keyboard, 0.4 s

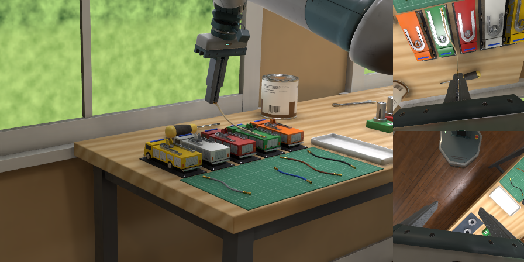R 696 214 1447, 0 100 0, -95 0 30, 128. L 46 349 1632, -14 97 18, -80 -1 -60, 4. Camera 1279, 0 26 97, 100 -2 0

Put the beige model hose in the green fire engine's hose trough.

L> d21 w11 i3 e11 j2 x4
